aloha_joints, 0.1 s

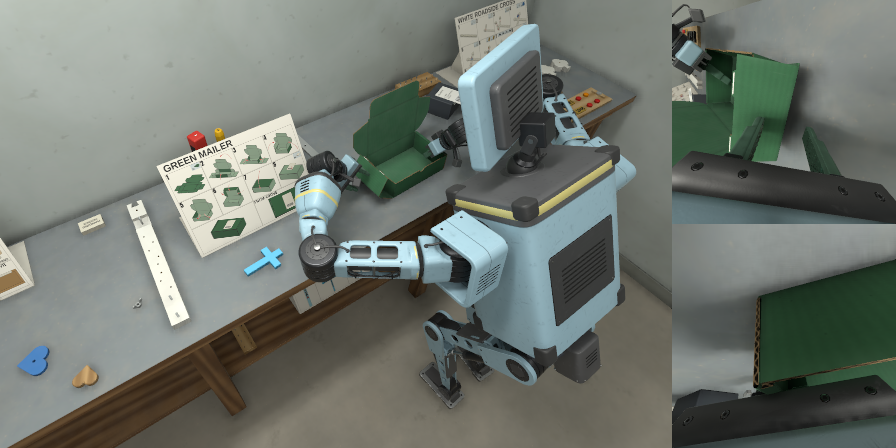R joints 131 35 -103 121 -120 78 -90, 529 -119 23, 53 1 -85, -2 100 0, 9. L joints 113 58 -77 99 -59 67 -145, 528 198 65, 0 -70 -71, 0 71 -70, 54. Torso joints 332. Base. Camera -228 816 1053, 51 -35 -78, -57 -82 0
[1.965, 1.014, -1.350, 1.728, -1.025, 1.172, -2.539, 0.49, 2.290, 0.612, -1.796, 2.111, -2.095, 1.362, -1.564, 0.08, 0.332, 0.000, 0.000, 0.000]

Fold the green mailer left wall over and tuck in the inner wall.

[1.942, 0.970, -1.339, 1.735, -1.019, 1.126, -2.518, 0.50, 2.276, 0.606, -1.811, 2.113, -2.142, 1.364, -1.529, 0.04, 0.331, 0.000, 0.000, 0.000]
